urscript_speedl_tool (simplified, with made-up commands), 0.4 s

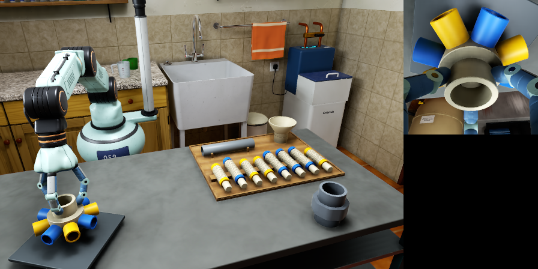R -353 467 579, 4 97 -25, 93 -13 -35, 50, tips 0 -33 146, 29 17 147, -28 16 146. Base. Camera 594, -1 44 90, 100 2 0

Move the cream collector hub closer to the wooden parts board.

speedl(in_tool([-0.004, 0.002, -0.019, 0.00, 0.00, 0.00]), a=5)
rq_move(191)
set_thumb([0.000, 0.000, 0.000])
set_index([0.000, 0.000, 0.000])
set_middle([0.000, 0.000, 0.000])
set_base([0.000, 0.000, 0.000])
